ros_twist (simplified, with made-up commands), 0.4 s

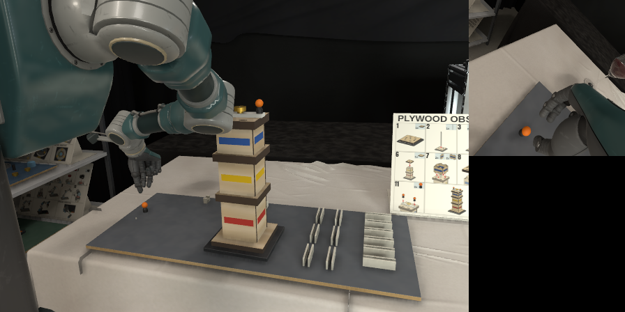R 570 214 101, -1 -1 -100, 99 17 -1, 28, tips 15 25 124, 23 68 125, 7 68 125, -10 40 66, -21 39 60. Base. Camera -336 -407 498, 90 33 -29, 33 -94 -5

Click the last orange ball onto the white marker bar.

twist: {linear: {x: 0.001, y: 0.009, z: -0.036}, angular: {x: 0.00, y: 0.00, z: 0.00}}
gripper: {position: 0.027}
thumb: {thumb_x: 0.000, thumb_y: 0.000, thumb_z: 0.000}
index: {index_x: 0.000, index_y: 0.000, index_z: 0.000}
middle: {middle_x: 0.000, middle_y: 0.000, middle_z: 0.000}
ring: {ring_x: 0.000, ring_y: 0.000, ring_z: 0.000}
little: {little_x: 0.000, little_y: 0.000, little_z: 0.000}
cmd_vel: {linear: {x: 0.000, y: 0.000}, angular: {z: 0.000}}
